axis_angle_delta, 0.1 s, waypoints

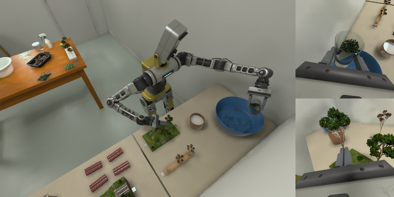R 325 -194 99, 64 73 -25, 75 -66 1, 2. L 674 207 327, 39 -55 -74, -92 -21 -33, 57. Base. Camera 696 -593 1095, -52 34 -78, 62 78 -7

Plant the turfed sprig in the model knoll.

right position: 0.0 0.0 -0.8; rotation: -0.78 0.61 0.16 0.4; gripper: 0.4
left position: 0.0 0.0 0.0; rotation: 0.69 -0.72 -0.10 0.3; gripper: 5.3
base: 0.0 0.0 0.0
